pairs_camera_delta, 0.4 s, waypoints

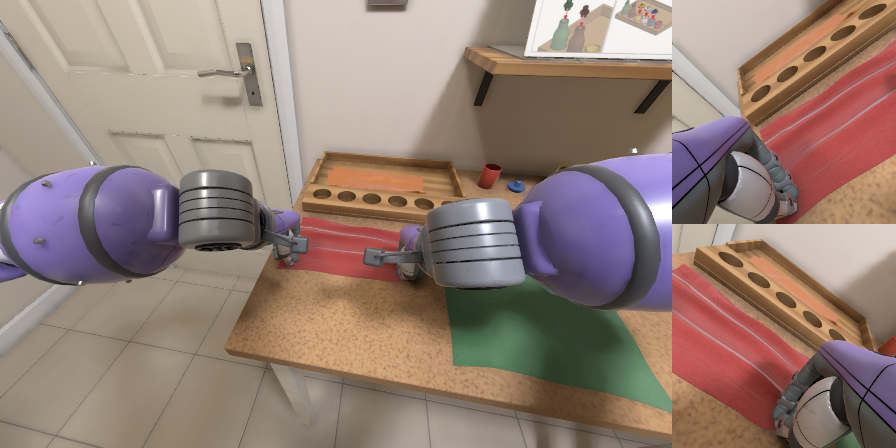R 120 90 417, 0 74 68, 17 -67 73, 0, tips 15 48 120, 20 55 124, 4 57 124, -12 54 122. L -85 63 445, 1 73 68, -17 67 -72, 0, tips 15 -42 125, 21 -53 126, 4 -52 125, -13 -47 121. Base. Head 8 42. Camera 360, 0 -74 -67

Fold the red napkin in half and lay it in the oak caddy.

R: position x=+1 y=+2 z=+1 rotation rx=-0.1 ry=+0.1 rz=+0.0 thumb thumb_x=+3 thumb_y=+19 thumb_z=-9 index index_x=+0 index_y=-15 index_z=-6 middle middle_x=+1 middle_y=-9 middle_z=-3 ring ring_x=+0 ring_y=-1 ring_z=+0 | L: position x=+0 y=+2 z=+1 rotation rx=-0.2 ry=+0.0 rz=+0.1 thumb thumb_x=+3 thumb_y=-23 thumb_z=-9 index index_x=-2 index_y=+16 index_z=-6 middle middle_x=+1 middle_y=+8 middle_z=-4 ring ring_x=+0 ring_y=+1 ring_z=+0 | base forward=+0 left=+0 turn_left=+0.0
